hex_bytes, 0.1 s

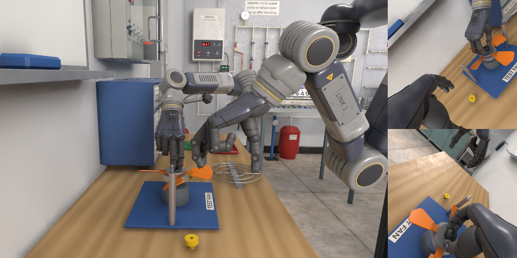R -42 240 688, -1 100 0, 6 0 -100, 20, tips 15 29 124, 24 63 125, 6 65 125, -10 43 56, -22 42 51. L 67 162 473, 0 100 0, 96 0 -27, 84, tips 15 3 125, 24 -96 126, 6 -96 125, -10 -40 66, -21 -39 59. Base. Camera 359, 0 21 98, 100 -2 0

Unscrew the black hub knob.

7FC8008067FF7F88DFCA08007D68078018218068018278078008008008008008008008008008008008001FE800800800800800800800800800800800800800800800800800800
